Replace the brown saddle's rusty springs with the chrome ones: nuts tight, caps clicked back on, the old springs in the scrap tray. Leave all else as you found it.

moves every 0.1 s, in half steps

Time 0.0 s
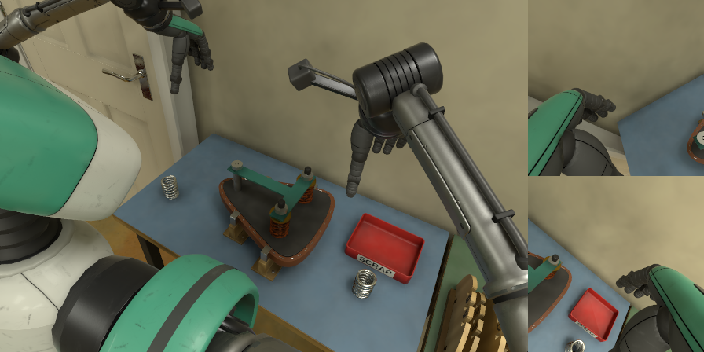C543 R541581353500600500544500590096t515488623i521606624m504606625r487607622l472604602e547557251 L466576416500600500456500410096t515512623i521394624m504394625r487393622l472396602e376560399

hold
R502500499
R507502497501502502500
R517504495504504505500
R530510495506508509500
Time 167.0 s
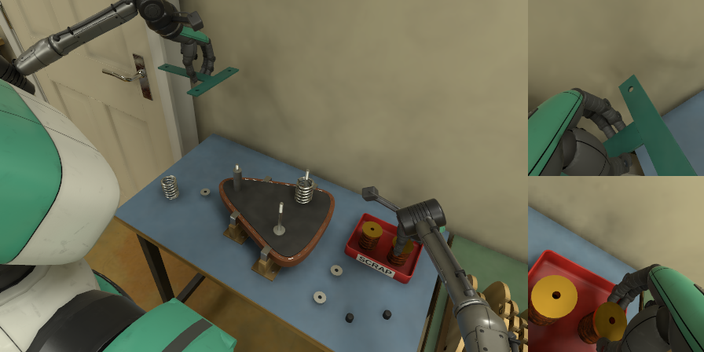C543 R585653370500600500565500576040t515518624i524573626m507574625r490540565l479539558e558585269 L464593450500600500447500415024t515472624i524433625m506432626r490457556l478458551e376574399

R497482499t501515498i499492499m500492499r500500497e500488500
R494462502500498500500r500500497l501501497
R479440512500494500500m499492498
R461426522500490500500i499492498r500500497
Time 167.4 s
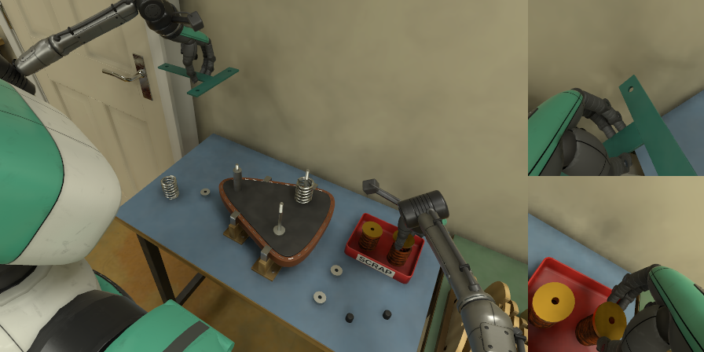C543 R583647371500600500564500577039t515519624i524573626m506573626r490540561l479540555e558582269 L464593450500600500447500415024t515472624i524433625m506432626r490457556l478458551e376575399

R440422534500488500500r500500497l500500498
R427426544500486500500
R418432549500486500500e496472538
R416438550500486500500t501515497m501494498r500501498l500501499e493468543
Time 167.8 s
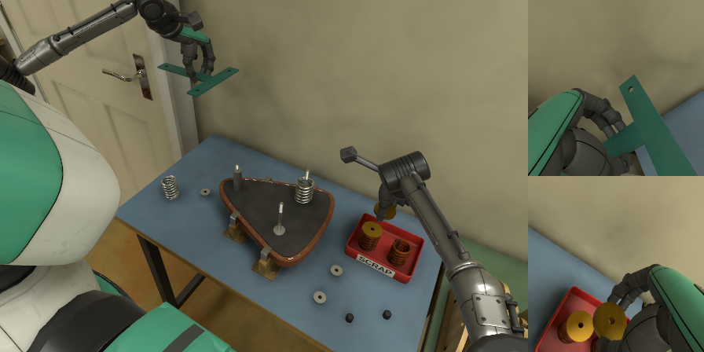C543 R571633378500600500557500582039t515518624i524572625m506573625r491540558l479540553e557578274 L464593450500600500447500415024t515472624i524433625m506432626r490457556l478458551e376575399

R412442550500486500500e491472549
R412446550500486500500e489474549
R411450552501486502500r499501499l500501499e485472555
R409456553501486502500
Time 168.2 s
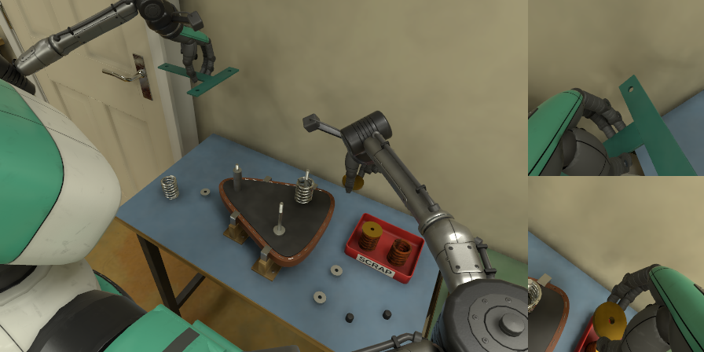C543 R551621390500600500548500588039t515518624i524572625m507573625r490541557l479541552e555571285 L464593450500600500447500415024t515472624i524433625m506432626r490457556l478458551e376575399

R411466552501486502500
R419476547500488500500r500502499
R442492533500492500500
R462506519500494500500
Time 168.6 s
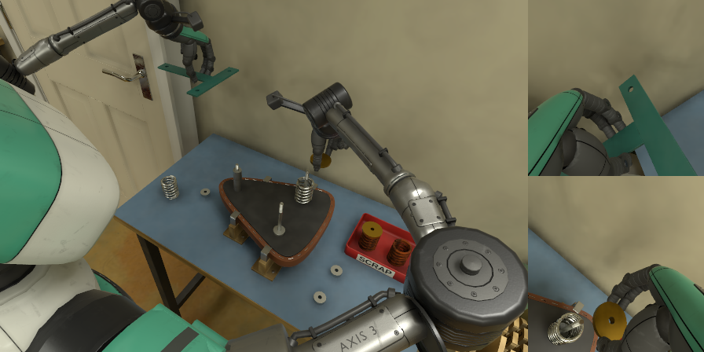C543 R534616400500600500540500592039t515518624i524572625m507573625r490543556l478541551e551569296 L463593450500600500447500415024t515472624i524433625m506432626r490457556l478458551e376574399

R483508507
hold
hold
hold
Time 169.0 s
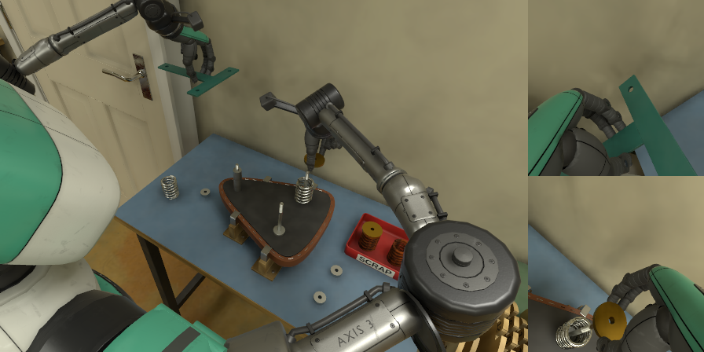C543 R532617401500600500539500592039t515518624i524572625m507573625r490543556l478541551e550569297 L464593450500600500447500415024t515472624i524433625m506432626r490457556l478458551e376574399

hold
R495502498e500494500
R492504497e498494501
R492506497
R492506497
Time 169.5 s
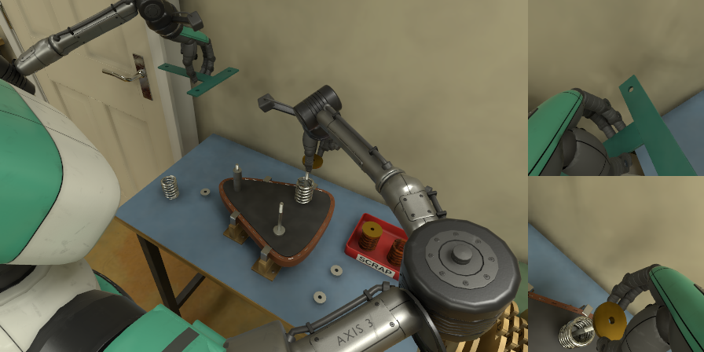C543 R531618401500600500539500592039t515518624i524572625m507573625r490543556l478541551e550568297 L463593450500600500447500415024t515472624i524433625m506432626r490457556l478458551e376575399

R490508495
R490506495
R491506495499500498500
R494506496
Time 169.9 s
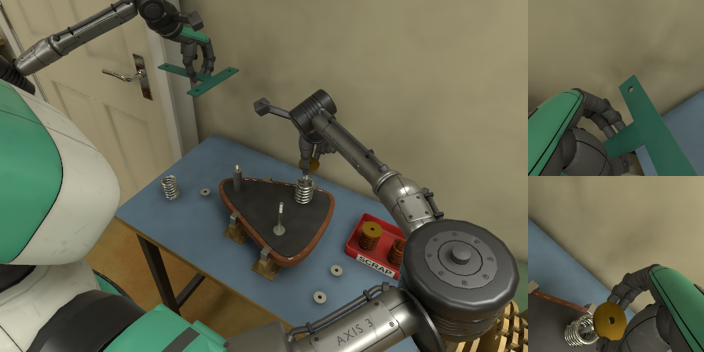C543 R529620400501600500539500592039t515518624i524572625m507573625r490543556l478541551e550569298 L464593450500600500447500415024t515472624i524433625m506432626r490457556l478458551e376575399

R495508498
R497508499 Lt502475491i498513496m500513494
R500504500
R502502499
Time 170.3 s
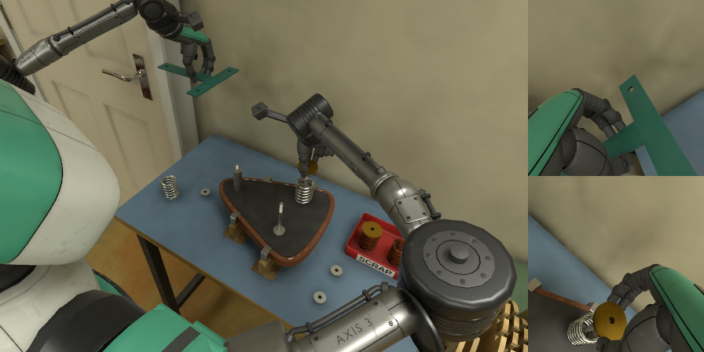C543 R529622400501600499539500592039t515518624i524572625m507573625r490543556l478541551e550570298 L464593450500600500447500415024t515472624i524433625m506433625r490457556l478458551e376575399

R499502498
R499504498
R499504498
R499504498
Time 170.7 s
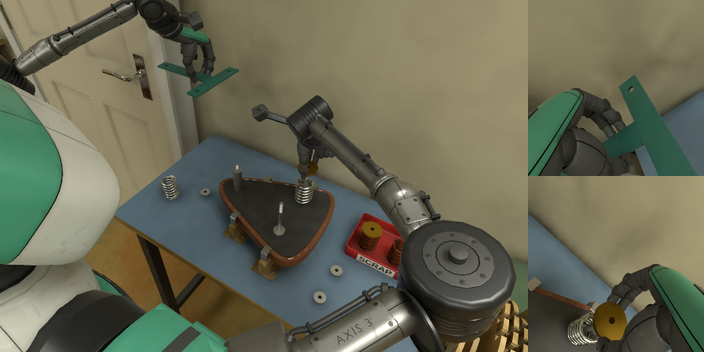C543 R529623400501600499539500592039t515518624i524572625m507573625r490543556l478541551e550570298 L464593450500600500447500415024t515472624i524433625m506433625r490457556l478458551e376575399

R499506498
R499508498
R499510498
R500508500
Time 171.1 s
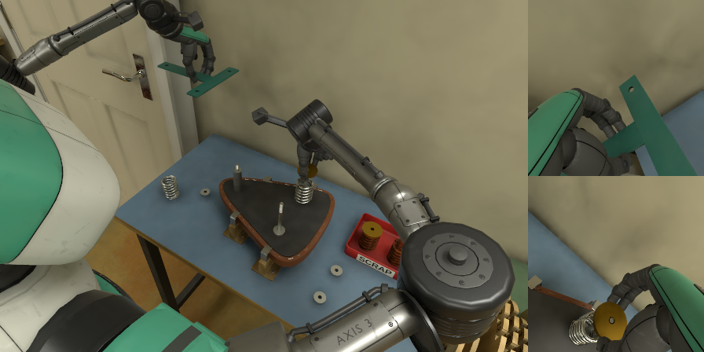C543 R529625400501600499539500592039t515519624i524572625m507573625r490543556l478541551e550571298 L464593450500600500447500415024t515472624i524433625m506433625r490457556l478458551e376575399

R500508500
R499508498
R499508498
R499508498
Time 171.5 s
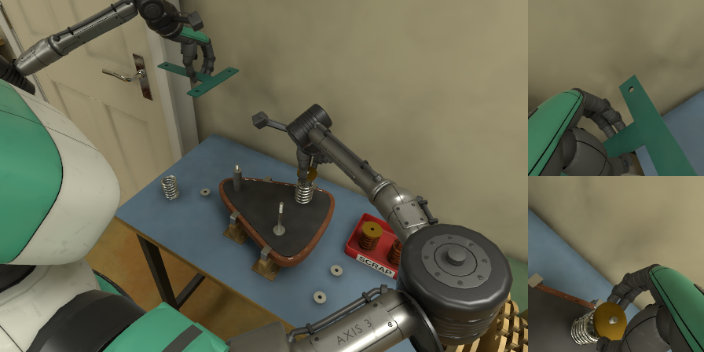C543 R529627400501600499539500592039t515519624i524572625m507573625r490543556l478541551e550572298 L464593450500600500447500415024t515472624i524433625m506433625r490457556l478458551e376575399

R499510498
R499510498
R499510498
R500508500
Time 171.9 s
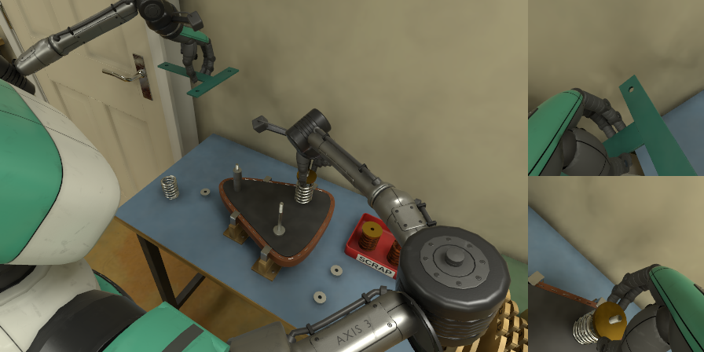C543 R529629400501600499539500592039t515518624i524572625m507573625r490543556l478541551e551573298 L464593450500600500447500415024t515472624i524433625m506433625r490457556l478458551e376575399

R500508500
R500508500
R499508498
R499510498e499498503
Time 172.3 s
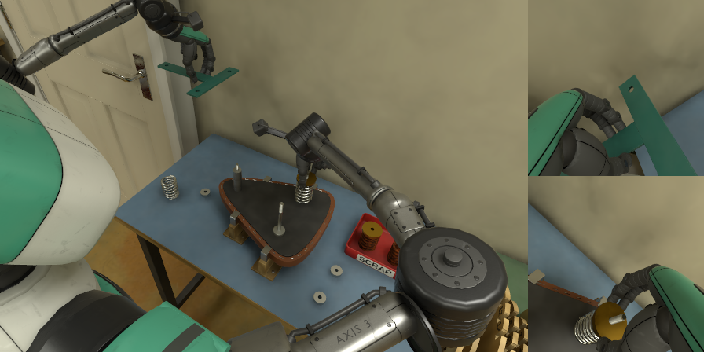C543 R529631400501600499539500592039t515518624i524572625m507573625r490543556l478541551e551574299 L464593450500600500447500415024t515472624i524433625m506433625r490457556l478458551e376575399

R499510498
R498506501
hold
hold
